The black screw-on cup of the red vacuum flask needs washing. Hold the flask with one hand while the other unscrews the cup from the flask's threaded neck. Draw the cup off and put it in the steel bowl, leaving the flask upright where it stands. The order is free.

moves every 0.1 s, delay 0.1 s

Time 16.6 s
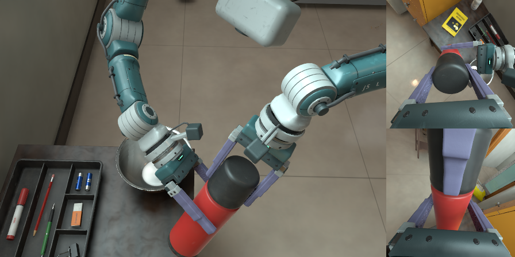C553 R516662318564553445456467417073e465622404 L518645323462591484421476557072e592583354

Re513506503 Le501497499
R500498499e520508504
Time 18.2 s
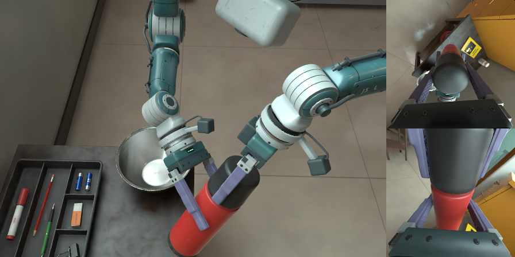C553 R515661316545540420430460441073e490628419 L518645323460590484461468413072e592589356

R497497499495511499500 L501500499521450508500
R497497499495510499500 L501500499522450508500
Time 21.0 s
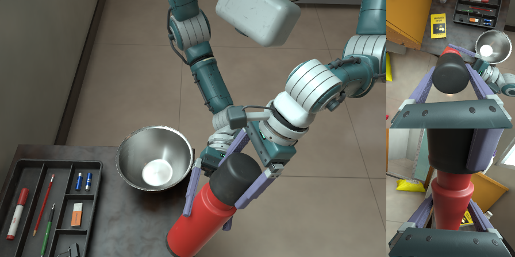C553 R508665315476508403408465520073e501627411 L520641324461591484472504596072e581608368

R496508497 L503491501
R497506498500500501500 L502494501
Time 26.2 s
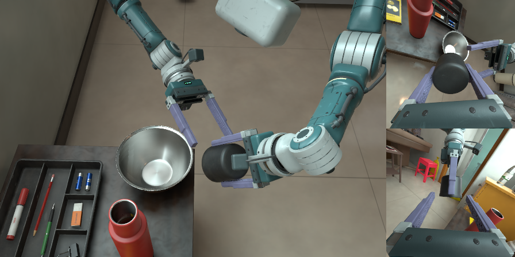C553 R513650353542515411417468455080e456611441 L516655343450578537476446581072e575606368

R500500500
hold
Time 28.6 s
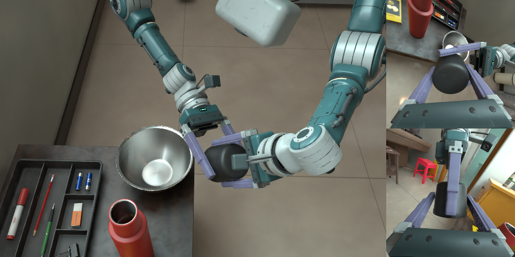C553 R521652336542515411417468455075e468621433 L516655343450578537476446581072e575606368

hold
hold
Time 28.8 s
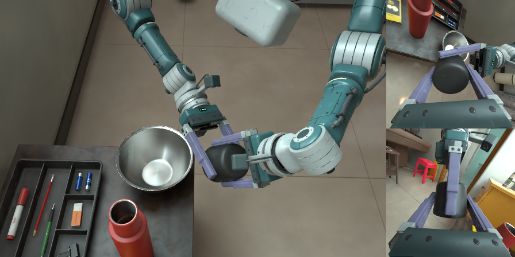C553 R521652336542515411417468455073e468621432 L516655343450578537476446581072e575606368

hold
hold
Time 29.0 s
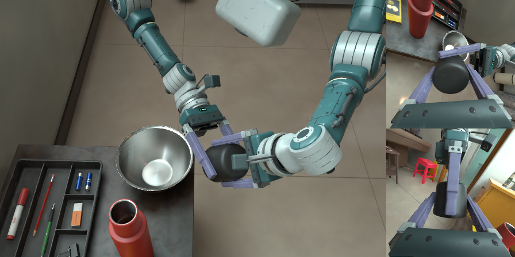C553 R521652336542515411417468455072e468621432 L516655343450578537476446581072e575606368

L500500500500500500510
hold
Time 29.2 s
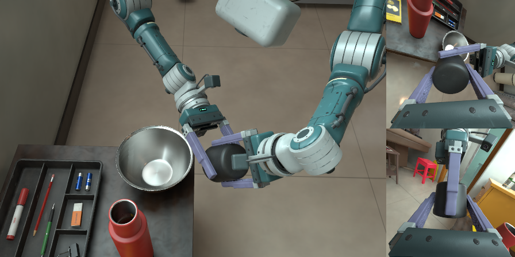C553 R521652336542515411417468455072e468621432 L516655343450578537476446581072e575606368

hold
hold
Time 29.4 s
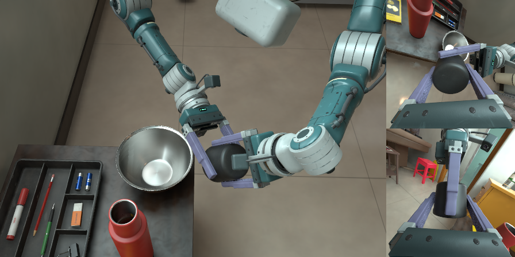C553 R521652336542515411417468455072e468621433 L516655343450578537476446581080e575606368

hold
R500500500
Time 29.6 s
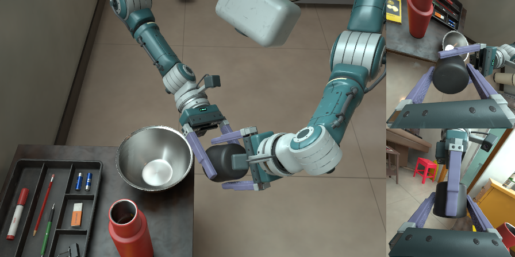C553 R521652336542515411417468455072e468621433 L516655343450578537476446581080e575606368

R498504502 L503495498
R493511505 L509487493
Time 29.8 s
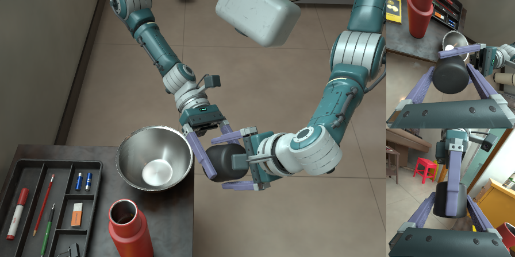C553 R521653337542515411417468455072e467621432 L517655343450578537476446581080e575606368

R489516507501500500500 L514479489
R486518508504500500500 L516474487
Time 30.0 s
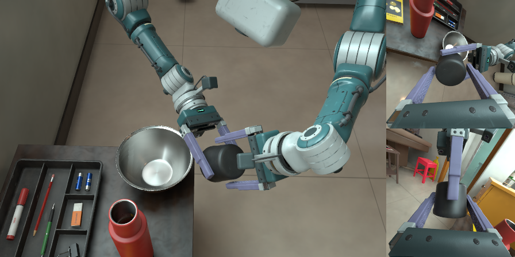C553 R519656338542515411417468455072e464620430 L520650340450578537476446581080e577605367

R485518508508501500500 L515475489
R485518509513503501500 L513481492e509491491
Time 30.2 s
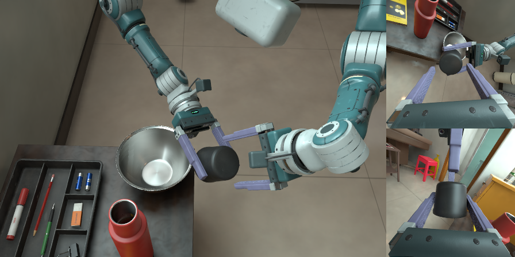C553 R515660340542520411416471454072e462619431 L523645338450578537476446581080e578603365

R484519512517504501500 L508488495
R481521515517504501500
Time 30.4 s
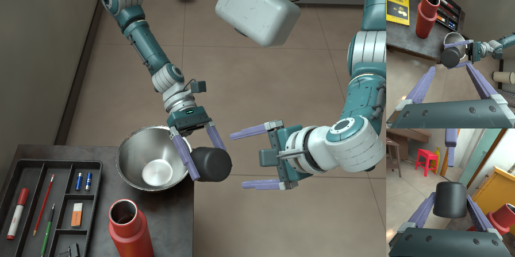C553 R512664342539531414415476453072e465618437 L525642336450578537476446581080e580601363

R477524518517505501500
R475527521518506501500
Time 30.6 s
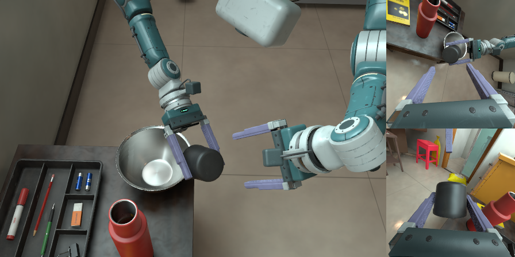C553 R507669346537542417414482453072e472618443 L525642336450578537476446581080e580601363

R473530524519506501500 L500500500
R473531524518506502500
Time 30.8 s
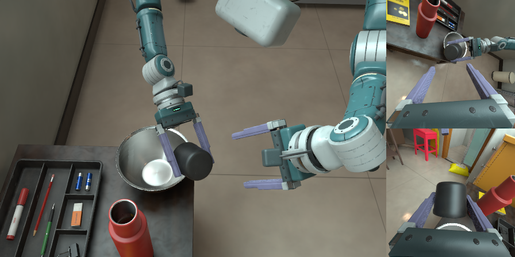C553 R502675351533553422412488454072e478617447 L525642337450578538476446581080e580601363

R472532523518507502500e512500505
R473533523518508502500
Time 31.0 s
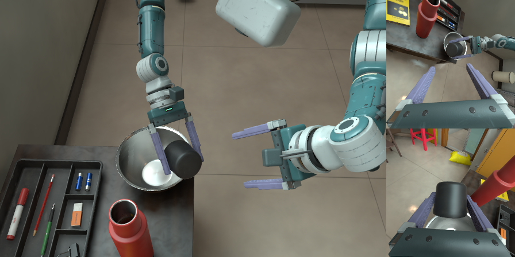C553 R494684358527566430409494459072e481617448 L525642336450578537476446581080e580601363

R475534523517507503500
R477535523517507503500
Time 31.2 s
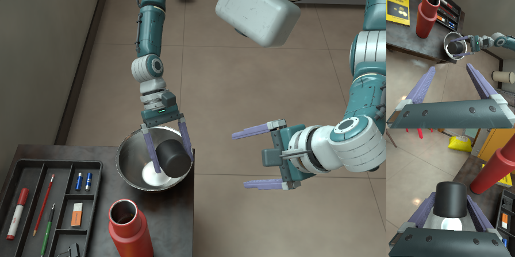C553 R490689362524573436408496462072e482618448 L525642336450578537476446581080e580601363

R479534520516508503500
R481532517515508503500
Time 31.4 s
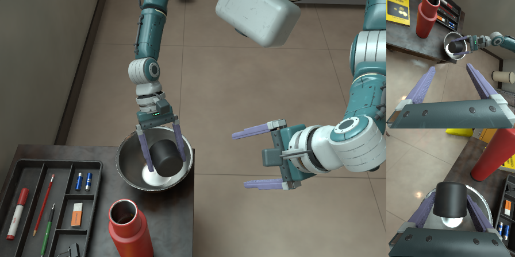C553 R486697366519580443406499467072e485619446 L525642336450578537476446581080e580601363

R485529514514507503500
R489525511512506503500
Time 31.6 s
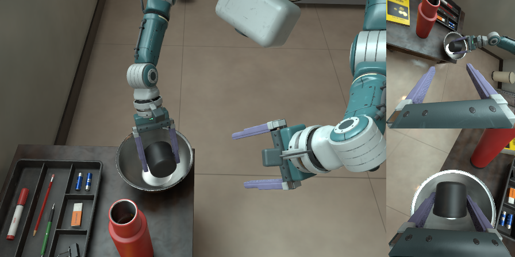C553 R482703369515586451404500472072e487621443 L525642336450578537476446581080e580601363

R492522508508504503500
R495521505504502502500
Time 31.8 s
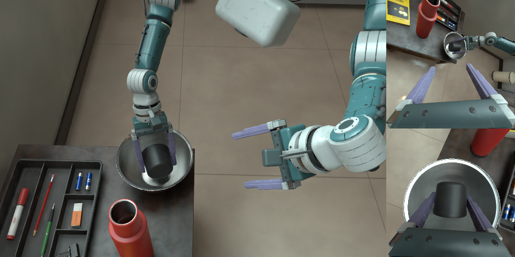C553 R480709371511590457403500475072e488623441 L525642336450578537476446581080e580601363

R496518503
R497514502
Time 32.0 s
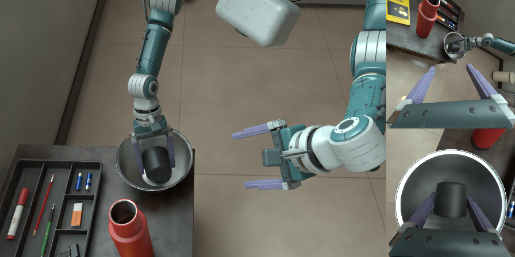C553 R480712372511590457403500476072e488623438 L525642336450578537476446581080e580601363

R499509501
hold
